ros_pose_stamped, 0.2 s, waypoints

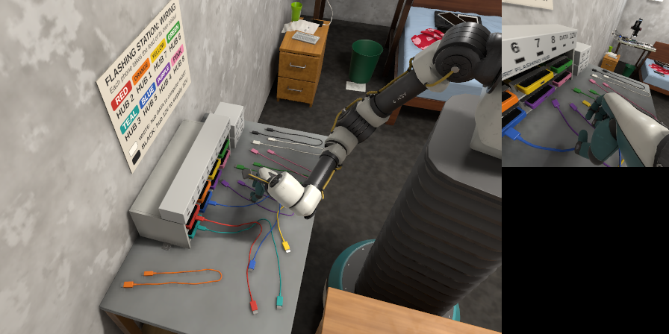R 255 -563 847, 17 -40 -90, -92 -39 0, 11, tips 18 28 107, 18 65 108, 6 43 74, -10 40 66, -21 39 59. Base. Camera 843 -213 1768, -56 -34 -76, -52 86 0
pose: {position: {x: 0.2546, y: -0.5627, z: 0.8475}, orientation: {x: 0.811, y: -0.540, z: 0.187, w: 0.124}}
gripper: {position: 0.0109}
thumb: {thumb_x: 0.0178, thumb_y: 0.0284, thumb_z: 0.1068}
index: {index_x: 0.0176, index_y: 0.0651, index_z: 0.1078}
middle: {middle_x: 0.0064, middle_y: 0.0434, middle_z: 0.0743}
ring: {ring_x: -0.0099, ring_y: 0.0403, ring_z: 0.0659}
little: {little_x: -0.0214, little_y: 0.0391, little_z: 0.0594}
base: {forward: 0.0000, left: 0.0000, turn_left: 0.000}

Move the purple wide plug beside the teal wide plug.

pose: {position: {x: 0.2507, y: -0.6034, z: 0.8387}, orientation: {x: 0.782, y: -0.582, z: 0.180, w: 0.133}}
gripper: {position: 0.0107}
thumb: {thumb_x: 0.0178, thumb_y: 0.0277, thumb_z: 0.1072}
index: {index_x: 0.0173, index_y: 0.0655, index_z: 0.1073}
middle: {middle_x: 0.0057, middle_y: 0.0433, middle_z: 0.0746}
ring: {ring_x: -0.0099, ring_y: 0.0403, ring_z: 0.0657}
little: {little_x: -0.0215, little_y: 0.0392, little_z: 0.0600}
base: {forward: 0.0000, left: 0.0001, turn_left: 0.000}
